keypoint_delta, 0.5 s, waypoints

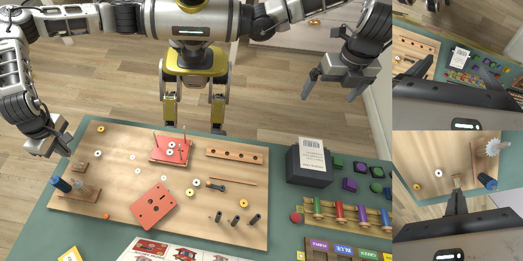R -390 614 316, 0 100 0, -18 0 -98, 3. L 347 471 407, 0 100 0, 100 0 -6, 110. Base. Camera 742, 0 84 54, 100 0 0

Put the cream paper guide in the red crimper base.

R553428507499500496501500505 B500500500
